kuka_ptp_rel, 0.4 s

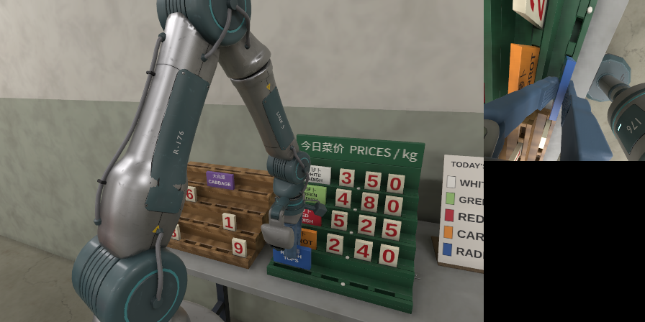R joints 18 22 130 2 25 -109, 429 -122 85, 6 0 -100, -100 1 -6, 11. Torso joints 138. Base. Camera -222 -318 593, 84 42 -35, 42 -90 -6

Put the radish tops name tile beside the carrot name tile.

PTP_REL {A1 -0.09, A2 2.43, A3 0.43, A4 -0.09, A5 -3.12, A6 0.12}
GRIP(0.0)
